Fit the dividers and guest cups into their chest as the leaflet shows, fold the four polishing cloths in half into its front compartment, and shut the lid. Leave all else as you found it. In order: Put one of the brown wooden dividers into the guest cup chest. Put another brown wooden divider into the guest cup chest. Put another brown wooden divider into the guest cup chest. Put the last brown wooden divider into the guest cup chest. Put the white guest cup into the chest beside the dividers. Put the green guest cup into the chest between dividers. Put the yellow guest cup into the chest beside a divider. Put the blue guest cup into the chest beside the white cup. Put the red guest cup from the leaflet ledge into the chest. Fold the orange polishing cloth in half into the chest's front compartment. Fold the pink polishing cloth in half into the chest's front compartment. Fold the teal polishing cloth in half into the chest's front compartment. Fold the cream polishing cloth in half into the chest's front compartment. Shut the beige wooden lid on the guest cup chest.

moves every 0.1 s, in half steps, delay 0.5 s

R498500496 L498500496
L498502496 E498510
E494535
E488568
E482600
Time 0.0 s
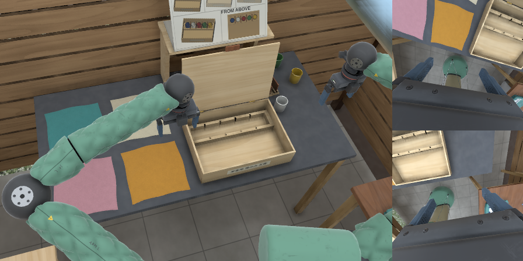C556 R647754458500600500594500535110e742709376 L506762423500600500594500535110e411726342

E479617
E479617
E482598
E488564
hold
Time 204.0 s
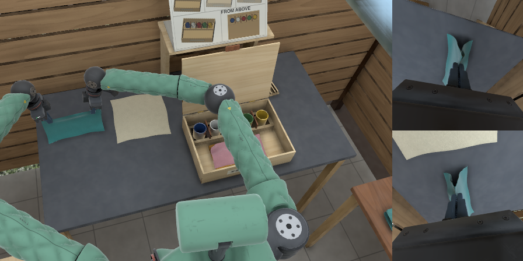C556 R411832491480598494532500405002e546770466 L369832476520598507468500595002e355749349

R563472441498500500500e560476515 L561472440
R569476431e565476514 L569476433500502500500
R571478428e565482514 L571478430e490486458
R571482430 L571480432e492486460
R571478430 L571478432e491490462
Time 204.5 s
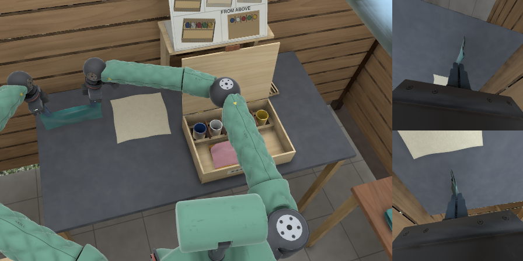C556 R417818485480598494532501405002e553762468 L375818471520598507468500595002e354742342

R571480430498502500500 L571480432e491494462
R571480430 L569480431e493494465
R573480430 L571478430498502500500e495494467
R575480432500500498500 L573480432e496494473
R578480437 L578480439e499490482
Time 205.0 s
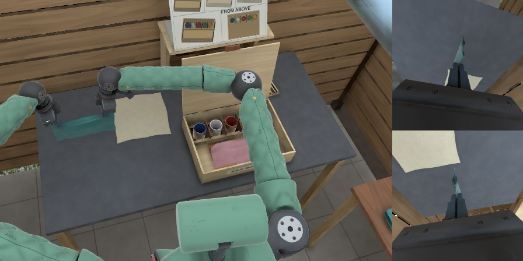C556 R435812467480598494532500405002e572755471 L393812453520598507468499595002e350738328

R585484448 L584484450e503486496
R595488461 L595486461e508482513
R602490479 L604490479e515476537
R608494494 L608494494500502500500e520472556
R611498502498502500500 L611496504e526468569
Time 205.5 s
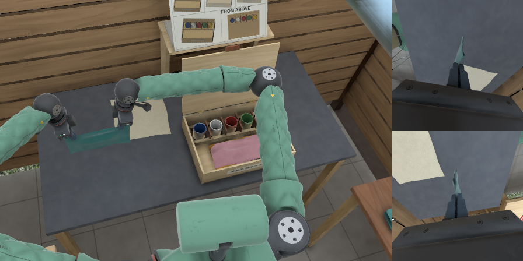C556 R453806450480598494531501405002e589750472 L411806436520598507469500595002e349736319

R610500506 L610496506e531468575
R610500508 L610498508e535468578
R610498508 L608498508e540468583
R608498508 L608498510e544468583
R608498510 L608498510e550470584
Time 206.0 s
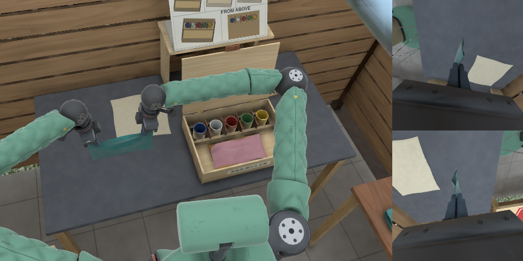C556 R479803445480598494530500405002e614749469 L437804432520598506470500595002e353729328

R606498510 L608500510e554472585
R606498510 L606500508e557472581
R606498508 L606498508e561472582
R608500508 L608498508e567474583
R606500508 L606498510e571476581
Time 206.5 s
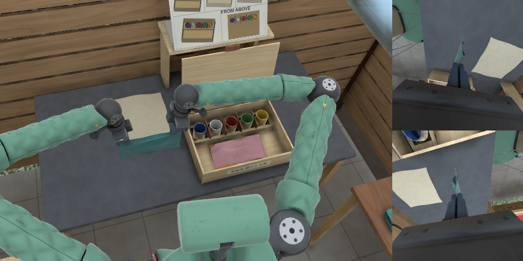C556 R507803448480598494530500405002e643752461 L465803434520598506470500595002e364720348

R606500508 L604498509e572480575
R604498507 L604498507e576482574
R604498507 L604500507e579482570
R600498505 L602500507e581484567
R598500504 L598500504e580488562
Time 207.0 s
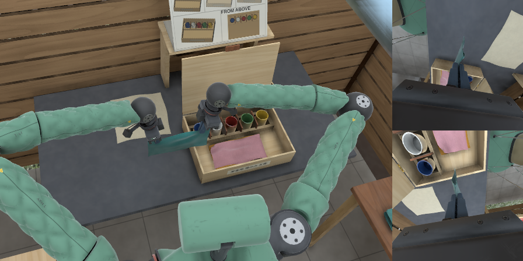C556 R535803450480598494530500405002e671756446 L492803437519598506470500595002e380712369

R591502501 L591502501e575490556
R581504500 L581504498e570492549
R573506497 L573504497e563494542
R570506494 L570506494e563498540
R570506492 L570508492e563498538
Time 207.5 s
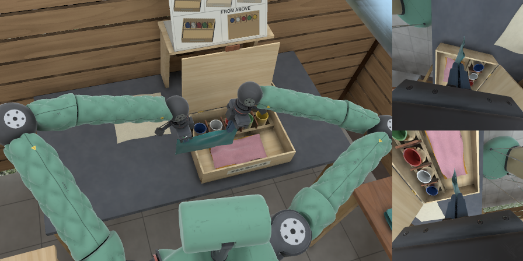C556 R562802453480598494530500405002e693762426 L519802440519598506470500595002e401706386

R568508492 L570508492e564498534
R570508492 L570508492e566498532
R568510492 L566510490e564500532
R562510491 L562512491e560502529
R556516490 L556516492
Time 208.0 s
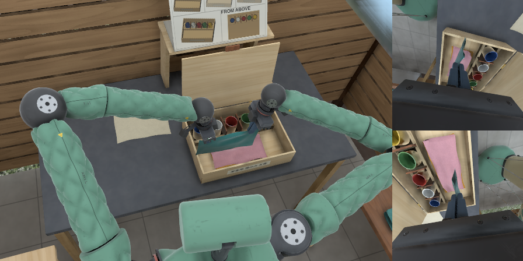C556 R582803452480598494530500405002e707767407 L540804439520598506470500595002e418704397

R540524492 L539524494
R523528493 L523528493
R509520495 L509520495
hold
R498500498
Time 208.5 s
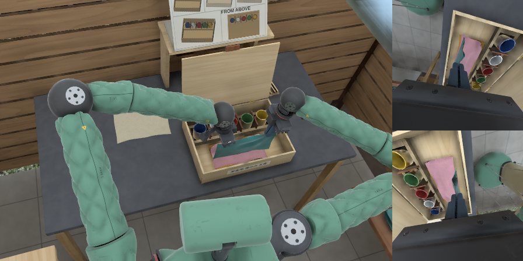C556 R599806451480598494530500405002e716772390 L557806438520598506470500595002e434703404

hold
R498502498 L498502498
R499514496 L499514496
R501528494 L501530494
R501538494 L501538494
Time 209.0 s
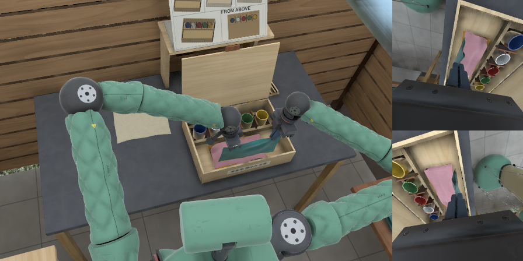C556 R602810450480598494530500405002e717773386 L560810437520598506470500595002e438704406

R501538494 L501538494
R499538494 L499540494
R499538494 L499540494e516514515
R501536494 L501536494e516512513
R501532494 L501530494e512512512
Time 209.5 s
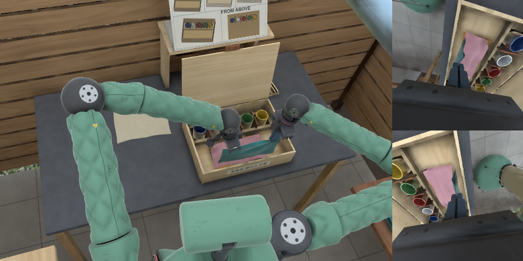C556 R603815450480598493530500405002e718773385 L560815437520598506470500595002e439706407

R501520496 L499520496e507510507
hold
hold
hold
hold
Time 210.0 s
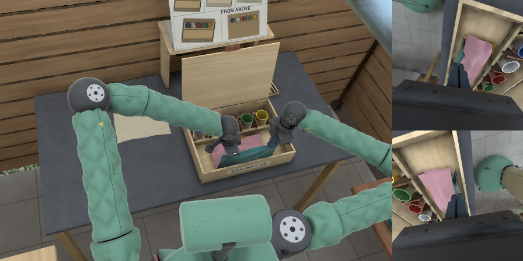C556 R603824449480598493530500405002e718774383 L561824436520598506470500595002e442709410

R495510509 L497512510
R491522521 L493522519
R490528527 L490530527
R490528527 L488530529
R490528527 L490528529
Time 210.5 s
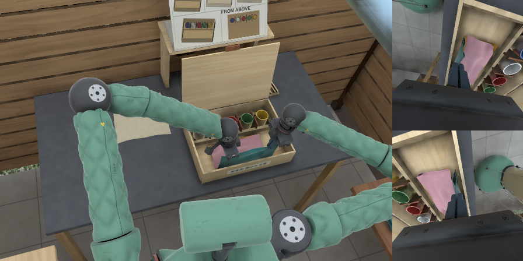C556 R603825449480598494530500405002e718774383 L560825436520598506470500595002e442709410

R490528527 L490528527
R490528529 L490528527
R490530529 L488530529
R490530527 L488530527
R490528527 L490530527
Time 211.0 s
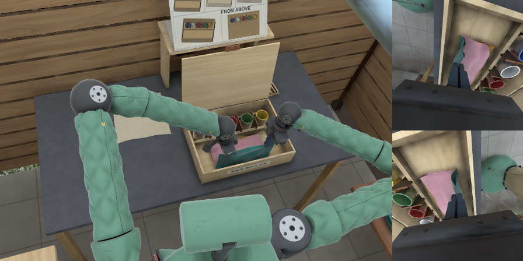C556 R601832456480598493530499405002e716773390 L558832443520598506470500595002e441715413

R490528527 L490528527
R490530529 L490530527
R488530527 L490530529e504524511
R490528527 L490530527
R490528525 L490528525
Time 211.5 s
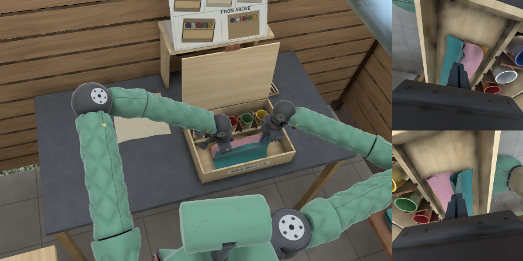C556 R598839463480598493530500405002e713774397 L556839450520598506470500595002e441722416

R490530527 L490530525
R490530527e483498532 L490530529
R490528527e483498530 L490530527
R490524525e484498528 L491526523
R493522519 L491522519
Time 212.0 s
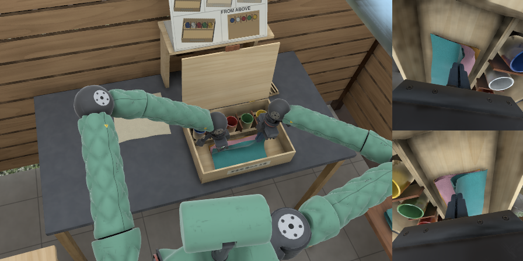C556 R596847471480598493530500405002e709774404 L554847458520598506470500595002e441728418

R497512510 L494512511
R498506502
hold
hold
R498500498500500500528 L498502498500500500528
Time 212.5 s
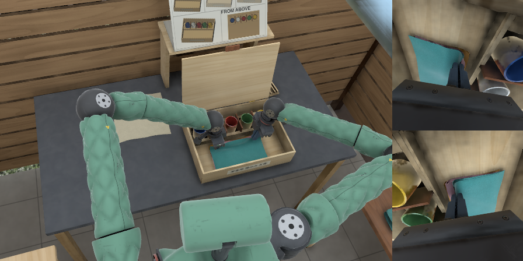C556 R594854478480598493530500405002e705774411 L551854465520598506470500595002e441734421

hold
hold
R500500498 L500500498
hold
hold
hold
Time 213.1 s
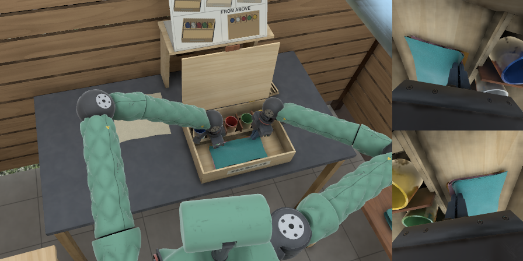C556 R593854479480598493530500405009e705774411 L551855465520598506470500595006e440735421

L498500498
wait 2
R498490498 L498490498
R498480498 L498480498
R498474498 L498474498
R499474496 L499476496
R495474493 L497474493
R492470489 L494472489
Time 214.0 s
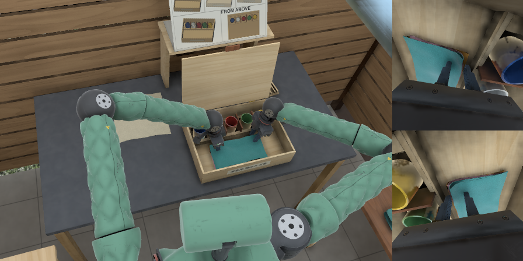C556 R594854479480598493530500405030e705774411 L551854465520598506470500595030e440735421

R488462482 L488462482
R485458476 L484456473
R480452471 L480450471
R478450470 L480452471e479466479
R480452473 L482454473
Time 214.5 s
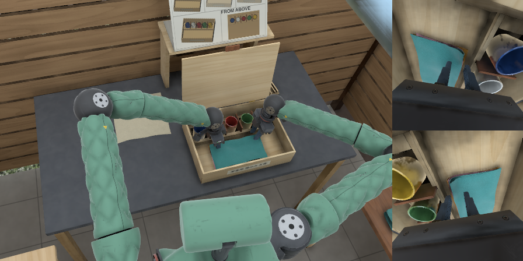C556 R593848478480598493530500405030e705773410 L551848465520598506470500595030e438731419

R484456473 L484458473
R487466480 L487466480
R490476484 L488474484
R493488491
R497496495
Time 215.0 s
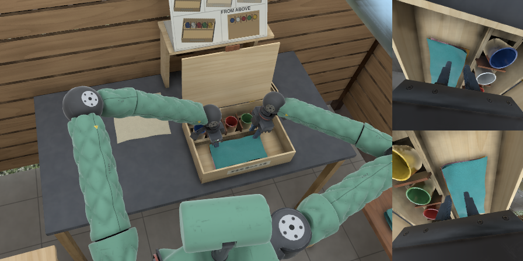C556 R589836472480598494530500405030e706772409 L546836459520598506470500595030e432721413

hold
L498500498
hold
L499500496
hold
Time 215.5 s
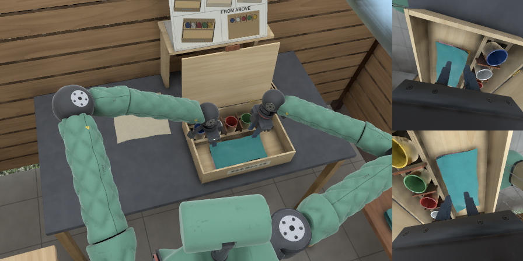C556 R586829468480598493530500405030e706771409 L544829455520598506470500595030e429718410

L499500496
hold
hold
hold
R485498492502500500516 L485500492500500500516
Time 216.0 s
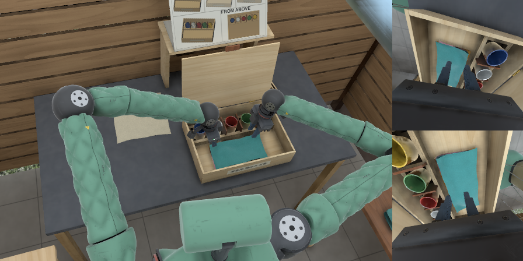C556 R586829468480598493530500405030e706771409 L544829455520598506470500595030e429718410

R470498485502502500500 L470500487500502500500
R451498479e477492533 L450498482
R439498475500502500500e469488544 L438496479
R424494470500502500500e459488557 L423496472502502500500
R412496465500504500500e448490567 L409496470502504500500
R403494461e443490572 L400496467500504500500
R397494458500504500500e434488577 L396494464498504500500
